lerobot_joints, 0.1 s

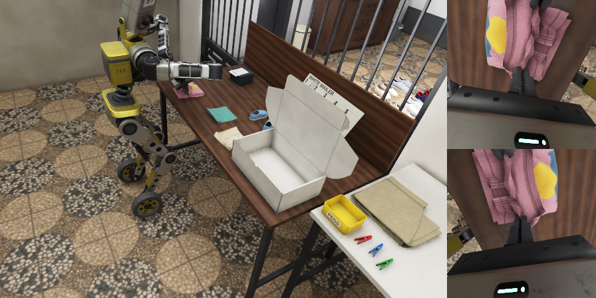R joints 89 24 -112 136 47 -78 28, 315 -34 826, 40 15 -90, 91 2 41, 3. L joints 90 33 -116 142 43 -77 27, 312 81 826, 41 -13 -90, -91 -2 -41, 4. Torso joints 354. Base. Camera -378 -1591 1824, 41 64 -64, 87 -48 8
{"right_j1.pos": 88.8, "right_j2.pos": 23.7, "right_j3.pos": -112.4, "right_j4.pos": 135.8, "right_j5.pos": 46.6, "right_j6.pos": -78.2, "right_j7.pos": 27.6, "right_grip.pos": 3, "left_j1.pos": 90.2, "left_j2.pos": 33.3, "left_j3.pos": -116.2, "left_j4.pos": 141.6, "left_j5.pos": 43.2, "left_j6.pos": -77.1, "left_j7.pos": 27.5, "left_grip.pos": 4, "t1.pos": 354.5, "forward.pos": 0.0, "left.pos": 0.0, "turn_left.pos": 0.0}

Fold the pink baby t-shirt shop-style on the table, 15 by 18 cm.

{"right_j1.pos": 88.1, "right_j2.pos": 23.5, "right_j3.pos": -113.1, "right_j4.pos": 135.5, "right_j5.pos": 45.5, "right_j6.pos": -78.2, "right_j7.pos": 28.0, "right_grip.pos": 1, "left_j1.pos": 89.4, "left_j2.pos": 33.1, "left_j3.pos": -116.7, "left_j4.pos": 141.3, "left_j5.pos": 41.9, "left_j6.pos": -77.2, "left_j7.pos": 27.8, "left_grip.pos": 1, "t1.pos": 354.4, "forward.pos": 0.0, "left.pos": 0.0, "turn_left.pos": 0.0}
